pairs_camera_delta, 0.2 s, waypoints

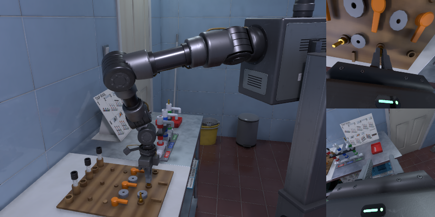R 474 -141 1573, -86 21 46, 39 -31 87, 48. L -60 295 1078, 1 94 33, 23 -32 92, 6. Camera 682, -1 -94 -33

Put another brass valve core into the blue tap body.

R: position x=+0 y=+0 z=+0 | L: position x=+0 y=-15 z=-4 grip=-6
